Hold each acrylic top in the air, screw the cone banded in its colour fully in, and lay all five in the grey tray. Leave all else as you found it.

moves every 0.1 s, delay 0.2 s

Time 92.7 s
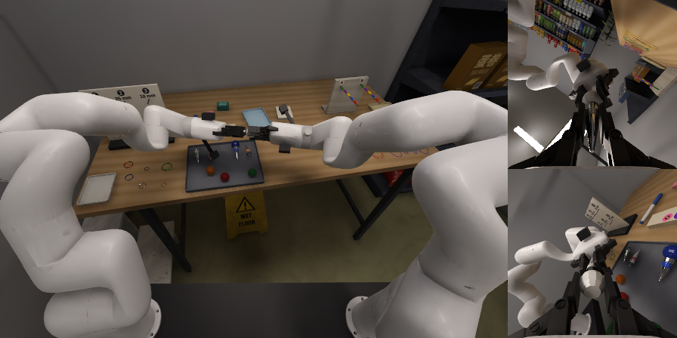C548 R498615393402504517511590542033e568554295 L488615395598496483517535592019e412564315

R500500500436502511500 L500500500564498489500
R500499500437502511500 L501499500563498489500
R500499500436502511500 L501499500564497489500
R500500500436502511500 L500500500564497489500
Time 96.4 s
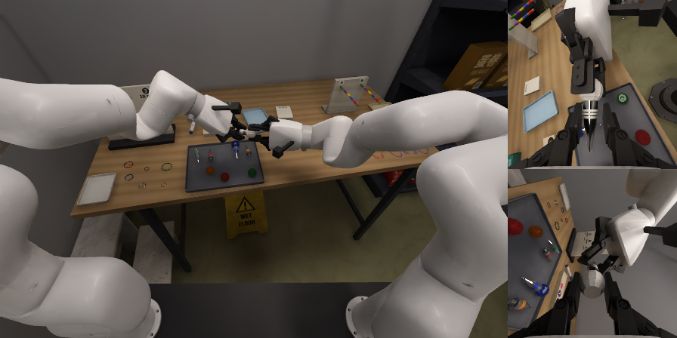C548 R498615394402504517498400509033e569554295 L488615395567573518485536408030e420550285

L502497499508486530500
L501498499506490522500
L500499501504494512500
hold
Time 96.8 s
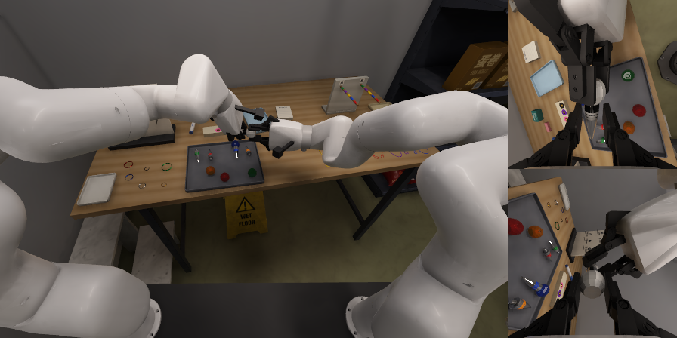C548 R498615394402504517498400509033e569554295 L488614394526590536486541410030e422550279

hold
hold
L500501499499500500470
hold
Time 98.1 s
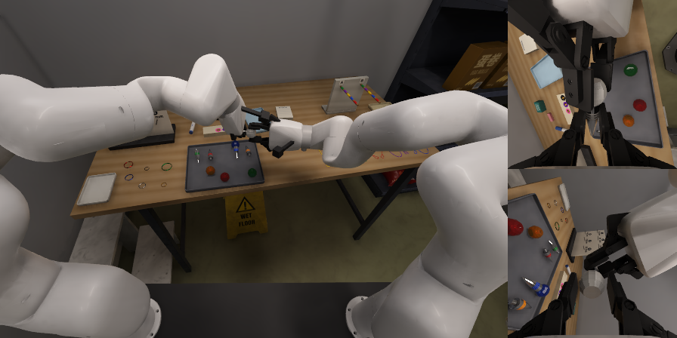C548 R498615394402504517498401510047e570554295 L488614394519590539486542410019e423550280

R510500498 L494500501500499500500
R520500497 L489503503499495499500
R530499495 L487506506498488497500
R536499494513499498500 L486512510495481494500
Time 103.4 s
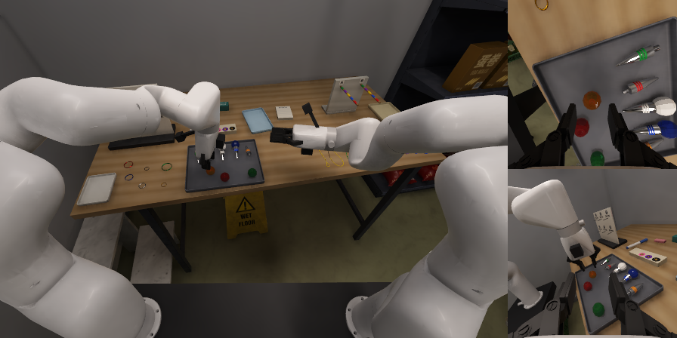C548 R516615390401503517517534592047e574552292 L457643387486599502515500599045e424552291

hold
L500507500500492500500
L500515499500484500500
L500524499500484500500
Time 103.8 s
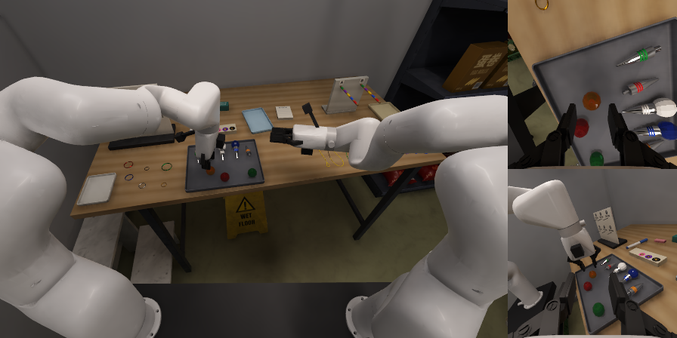C548 R516615390401503517517534592047e574552292 L457643387486599502514500599045e424552292

L501526499500489500500
L501521500
L500515500
L500507500501500500500
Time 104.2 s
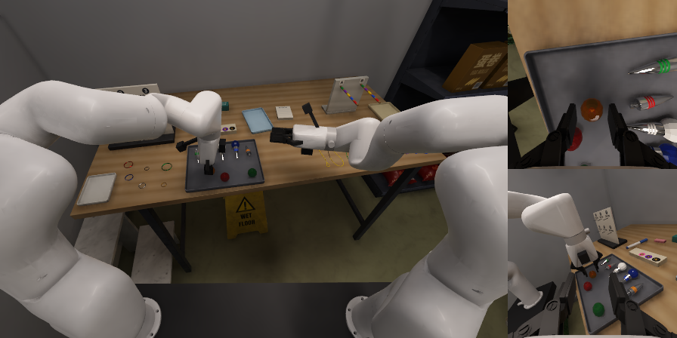C548 R516615390401503517517534592047e574552292 L458651387486599499495501600045e425553295

hold
hold
hold
hold
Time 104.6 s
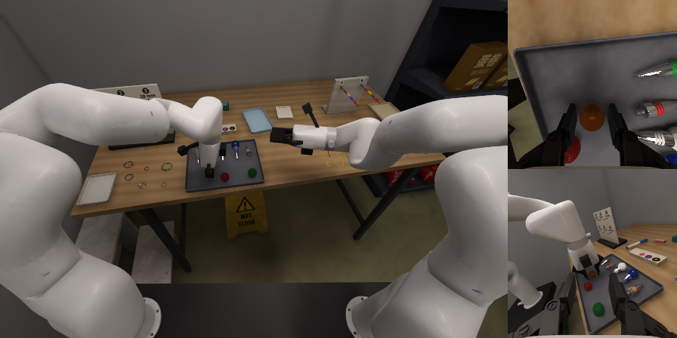C548 R516615390401503517517534592047e574552292 L458654387486599499495500600045e426554296

L500499500500500500460
L500499500500500500460
L500500500500500500460
L500500500500500500465
hold
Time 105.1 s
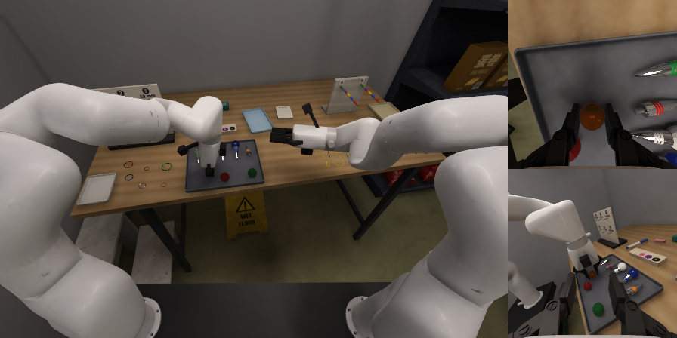C548 R516615390401503517517534592047e574552292 L458654386486599499495500600033e426554296

hold
L500493500
L500480500
L503466502502502497500
L506460502504505493500
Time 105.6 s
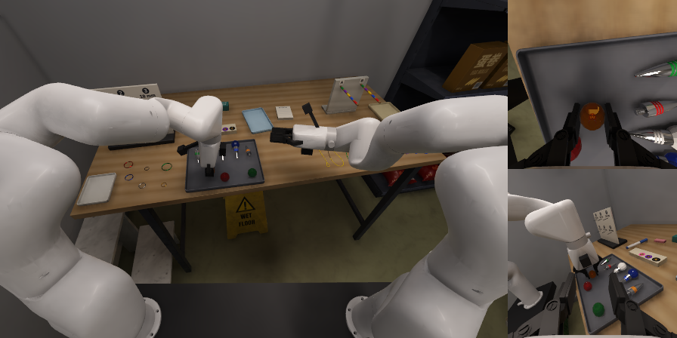C548 R516615390401503517517534592047e574552292 L457653386486599499495500600033e426554296

L512464503507510487500
L520471505512515479500
L526479506516520473500
L529483506519522469500
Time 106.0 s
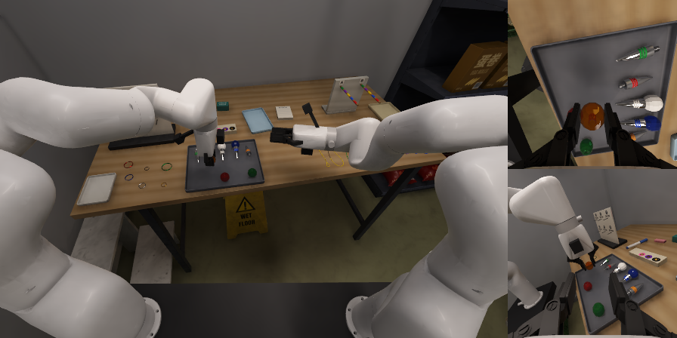C548 R516615390401503517517534592047e574552292 L461638388498600507504493600033e423551289

R498500500 L528483507520523468500
R494500501 L527483508520523468500
R490501501 L526484507519523468500
R489501502 L528484506519523468500
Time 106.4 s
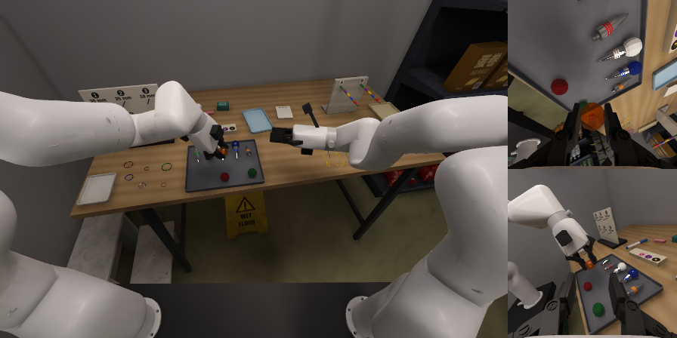C548 R516615391401503517517534592047e574552292 L472631390540588523524465590033e419549279

R491500502 L530484506520523467500
R492499502 L530481506520523466500
R492500501 L529480507520523466500
R491501501 L527480506520524466500
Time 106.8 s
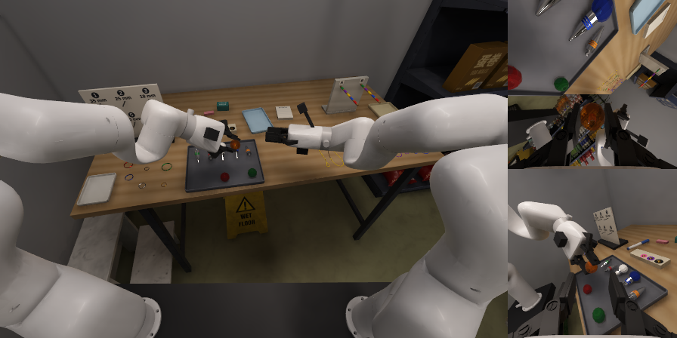C548 R512615391401503517517534592047e573552293 L483625392579557523528433569033e419550281

R491501502 L525482505519523468500
R490500502 L521484504517519472500
R490500501 L514489503512514479500
L508494501506508488500
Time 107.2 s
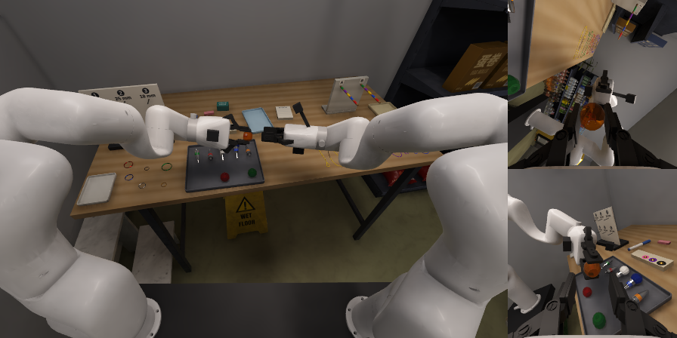C548 R509615392401503517517534592047e572553293 L494617394599516505512410542033e421553296

hold
hold
hold
hold
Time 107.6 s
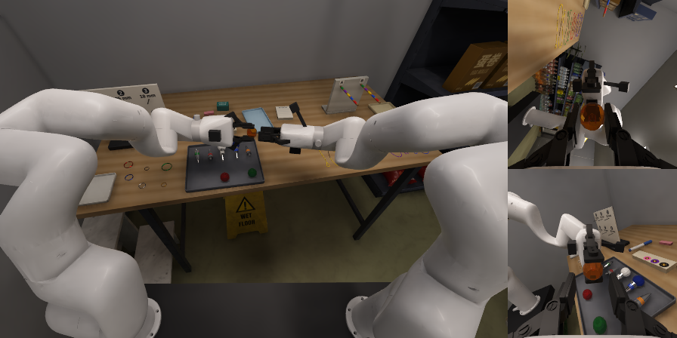C548 R507615392401503517517534592047e571553294 L496615394600501496502406534033e422558307

L500501500
hold
L501502500
hold
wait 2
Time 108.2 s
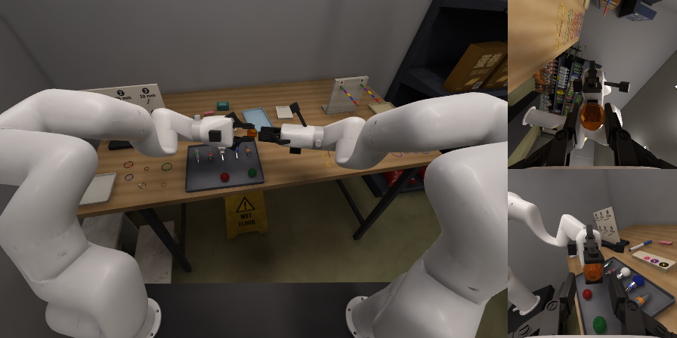C548 R507615392401503517517534592047e571553294 L496615394600501496502406534033e422558307

hold
R494500502
R488501502
R482501503
R483502502
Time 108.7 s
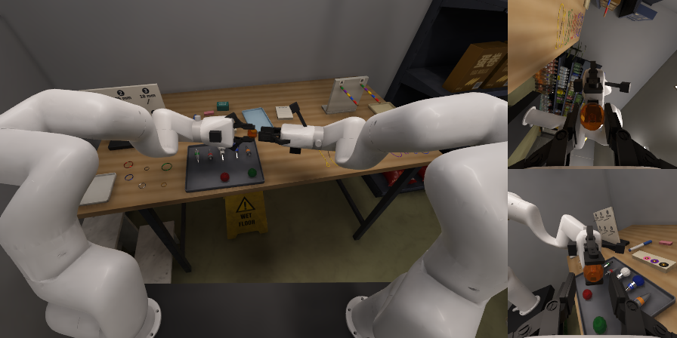C548 R506615392401503517517534592047e571553294 L497616394600501496503406534033e423558307

R487500503
R491501501
R496500501
hold
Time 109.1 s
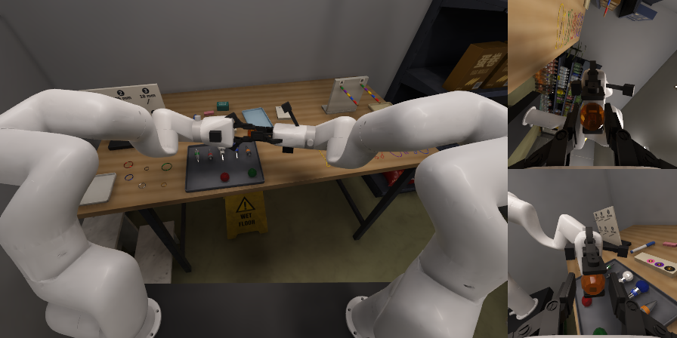C548 R500615393401503516516534592047e569554295 L497616394600501496503406534033e423558307

R499500500
hold
hold
R500500500500500500460
R500500500500500500460
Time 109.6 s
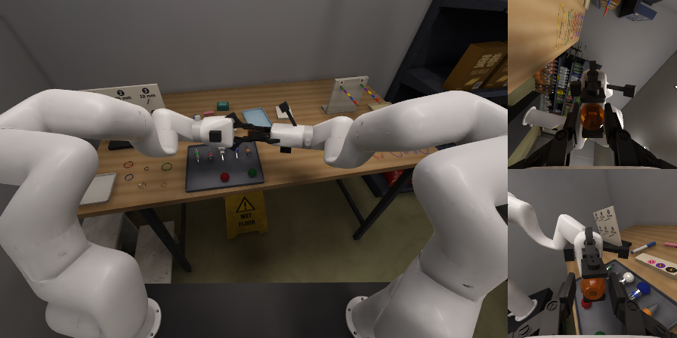C548 R499615393401503517517534592047e568554295 L497616394600501496503406534033e423558307

R500500500500500500460
R500500499500500500490
R500500499500500500490
R500500500500500500490
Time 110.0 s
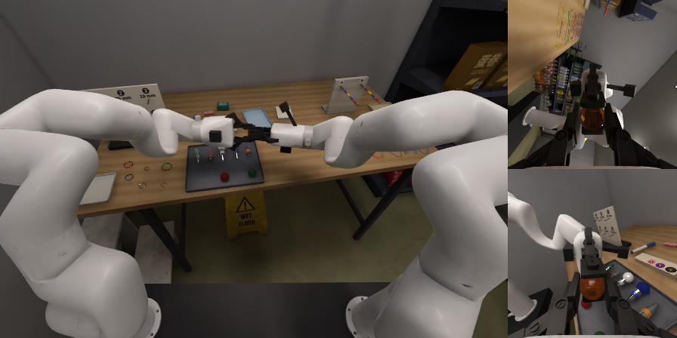C548 R499615394401503517517534592033e568554295 L497616394600501496503406534033e423558307

hold
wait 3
L500500500500500500510
hold
hold
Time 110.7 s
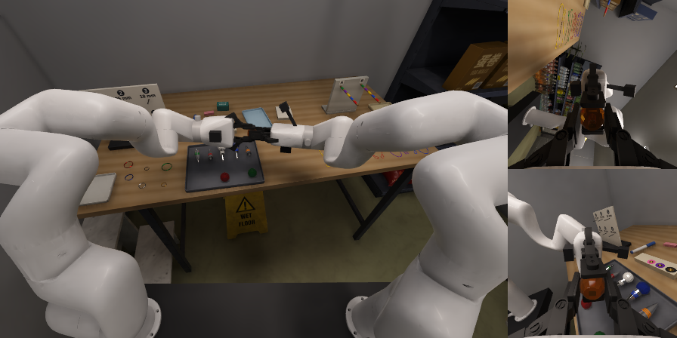C548 R499615394401503517517534592033e568554295 L497616394600501496503406534033e423558307

L500500500
R504500499501500500500 L498500500500500501500
R510499498502500500500 L494501501
R521499497509500498500 L491503503501499506500
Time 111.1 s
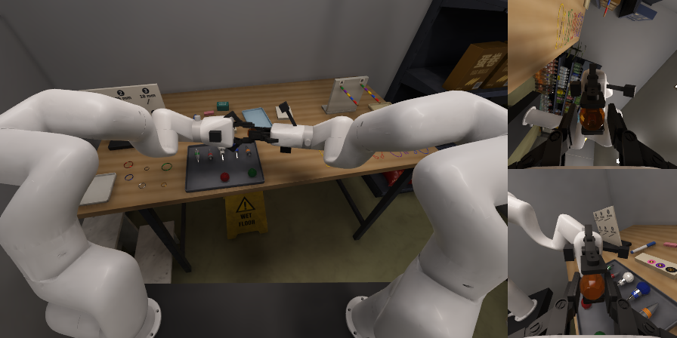C548 R499615393401503517517534592033e568554295 L497616394600501496503406534043e423558307

R531498496521499496500 L491508507502499513500
R537497494535499494500 L495512507505497524500
R538497494547498492500 L499518505507492535500
R532498494551498491500 L500521503509488543500
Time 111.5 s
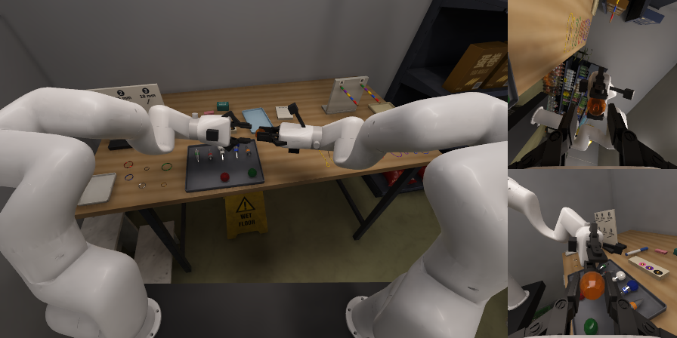C548 R507615392402504517518516597033e571553294 L494618396599512497513406533043e422558306

R525499496546498492500 L499522504509487546500
R515499497533498494500 L499522507508488546500
R507499499517499497500 L498521511506489545500
L501519515505492543500
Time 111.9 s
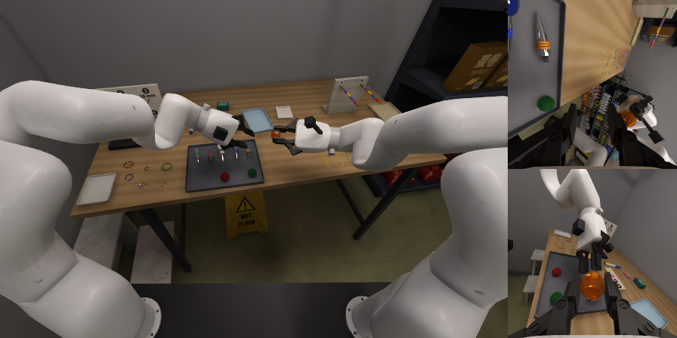C548 R519614390402504517514454588033e576552292 L493626397578561513556422529043e424553294

L501519519504495542500
R499500500 L500520522503498540500
L499520526502500538500
L498520528501503533500
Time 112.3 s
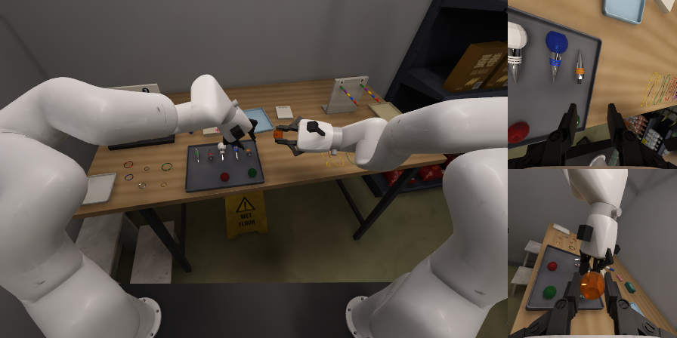C548 R520614390402504517513446584033e576552291 L493634403533591523587461531043e429554294

L498519526500505524500
L499516520500506515500
L499512511500503508500
L500508504
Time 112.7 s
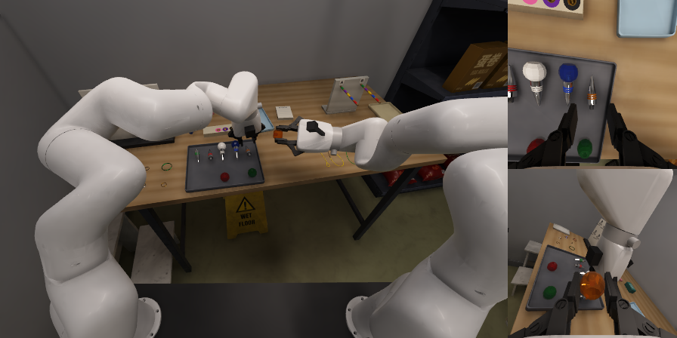C548 R520614390402504517513447584033e576552291 L493641413498597524596495526043e441563306

L500503501500500501500
hold
hold
hold
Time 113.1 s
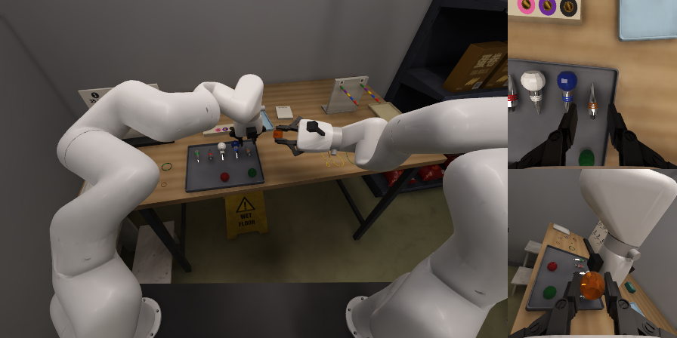C548 R520614390402504517513447584033e576552291 L493643415494597524597500525043e445566309

hold
hold
L499500499
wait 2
L500499500
hold
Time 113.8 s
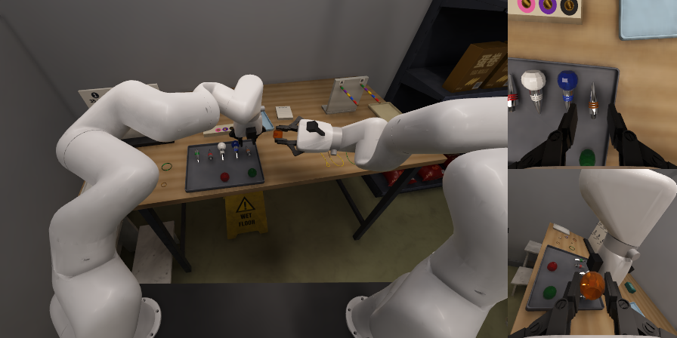C548 R520614390402504517513447584033e576552291 L492643415494597523597500524043e444566309

hold
L501509500500500500491
L501519500
L500528499
L500525500
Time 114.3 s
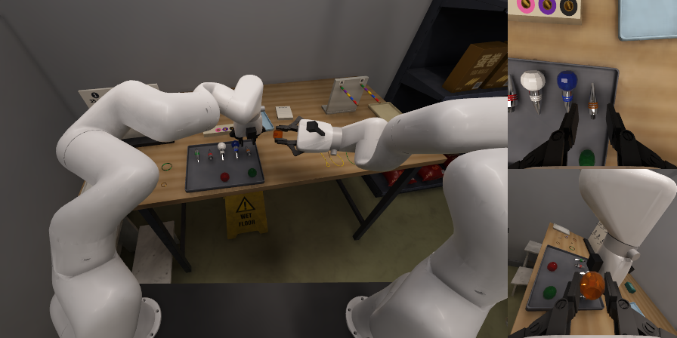C548 R520614390402504517513447584033e576552291 L493645415494597524597500525035e444566309

L500517500
L500512500
hold
hold
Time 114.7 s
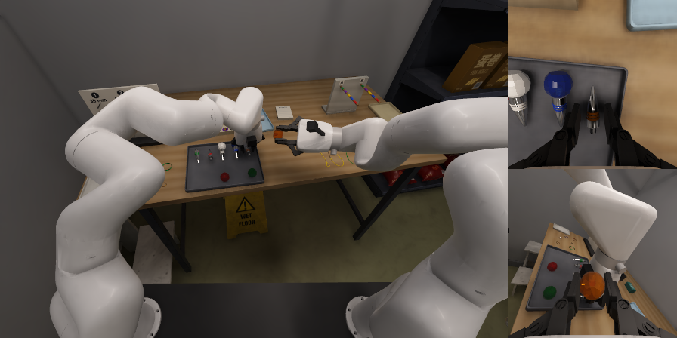C548 R520614390402504517513447584033e576552291 L493653415494597523597500524034e446568310

L500500500
hold
hold
L500500500500500500466
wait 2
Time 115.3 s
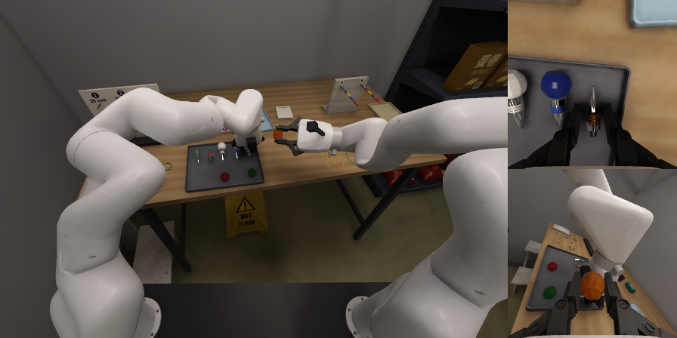C548 R520614390402504517513447584033e576552291 L493654415494597523597500524034e446568311

hold
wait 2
L500493500
L500480500
L500465499501497499500
